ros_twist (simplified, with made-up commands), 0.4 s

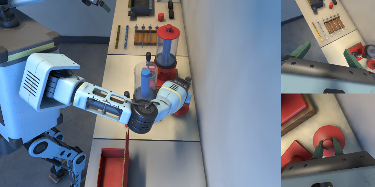R 510 -508 59, 28 11 -95, 36 -93 0, 31. L 546 65 384, 59 0 -81, -1 -100 0, 110. Base. Camera -263 -895 1106, 50 42 -76, 65 -76 1

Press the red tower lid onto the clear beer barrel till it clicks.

right_twist: {linear: {x: 0.009, y: -0.009, z: 0.224}, angular: {x: -0.01, y: -0.01, z: -0.21}}
right_gripper: {position: 0.000}
left_twist: {linear: {x: 0.000, y: 0.000, z: 0.000}, angular: {x: 0.00, y: 0.00, z: 0.00}}
left_gripper: {position: 0.110}
cmd_vel: {linear: {x: 0.000, y: 0.000}, angular: {z: 0.000}}
